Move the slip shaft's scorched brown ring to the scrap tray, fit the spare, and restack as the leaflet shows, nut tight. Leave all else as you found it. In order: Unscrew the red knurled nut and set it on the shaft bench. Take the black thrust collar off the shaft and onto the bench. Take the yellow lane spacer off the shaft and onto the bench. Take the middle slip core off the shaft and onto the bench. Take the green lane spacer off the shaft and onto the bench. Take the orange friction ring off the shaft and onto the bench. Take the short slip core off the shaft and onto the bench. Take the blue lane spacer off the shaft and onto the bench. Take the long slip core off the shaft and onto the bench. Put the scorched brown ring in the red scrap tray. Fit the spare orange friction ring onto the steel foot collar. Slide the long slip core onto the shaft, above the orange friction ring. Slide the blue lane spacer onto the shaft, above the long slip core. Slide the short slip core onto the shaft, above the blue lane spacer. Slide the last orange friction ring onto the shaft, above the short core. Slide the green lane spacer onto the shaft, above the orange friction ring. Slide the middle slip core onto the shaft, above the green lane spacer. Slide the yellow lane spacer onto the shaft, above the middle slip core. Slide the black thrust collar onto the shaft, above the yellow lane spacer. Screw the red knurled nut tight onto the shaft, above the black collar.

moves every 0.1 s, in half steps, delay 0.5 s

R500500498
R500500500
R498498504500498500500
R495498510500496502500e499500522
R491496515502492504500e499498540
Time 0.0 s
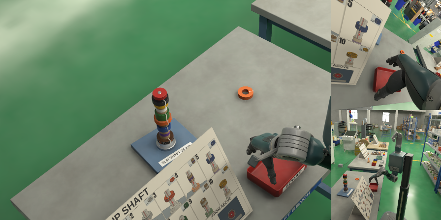C547 R539811483500600500458500591096t515488623i521606624m504606625r487607622l472604602e615812471

R489494521502488504500e499496554
R486490527502486504500e496492564
R484486535502484506500e495488576
R481478539500482506500e496480588
R485472543500480504500e496472598
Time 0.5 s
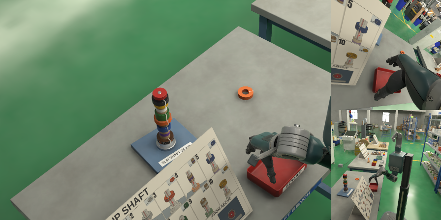C547 R538811484500600500457500590096t515488623i521606624m504606625r487607622l472604602e615812473

R487468545502480504500e497464604
R489462545502478504500e499454608
R493452544502478502500e501442610
R499444542500478502500e501432608
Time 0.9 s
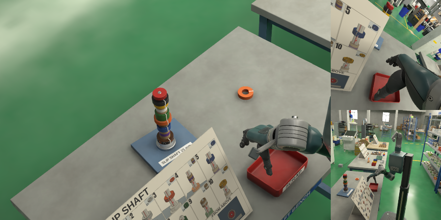C547 R535809490496600501448497586096t515488623i521606624m504606625r487607622l472604602e614810486

R503440540500480500500e505424605
R510436537500480498500e508414599
R514432533500480498500e512408591
R518430527500482496500e515406581
